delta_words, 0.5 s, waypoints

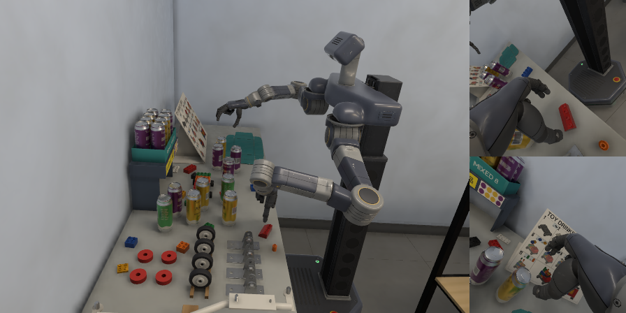R -7 530 1565, -37 93 0, -93 -37 0, 73, tips 15 3 124, 24 91 125, 7 91 125, -10 41 66, -21 39 59. L 159 653 977, 1 100 2, -29 2 -96, 76, tips 15 -1 124, 24 -92 125, 7 -92 125, -10 -40 66, -21 -39 59. Base. Camera 1568, 3 42 91, 100 -6 0

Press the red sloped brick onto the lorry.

R left 1 down 1 tipaway 0t500500500m500500500r500500500l500500500 L right 2 down 36 tipnear 1 cw 7 open 1t500500500i500500500m500500500r500500500l500500500 B500500500
